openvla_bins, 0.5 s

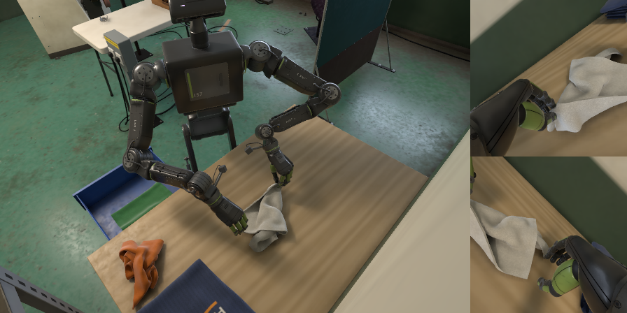R 1 240 1062, 11 64 76, 84 35 -42, 40, tips 15 20 124, 21 75 125, 4 74 125, -13 75 122, -28 77 109. L 180 109 1184, 5 78 63, -64 -46 62, 0, tips 16 -38 124, 25 -52 126, 4 -53 127, -12 -47 122, -28 -49 109. Base. Camera 1849, -5 -65 -76

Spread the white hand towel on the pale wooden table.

146 141 161 131 108 117 106 128 128 128 128 128 128 128 128 128 128 128 128 128 128 128 128 128 128 128 128 128 0 128 128 128 128 128 128 128 128 128 128 128 128 128 128 128 128 128 128
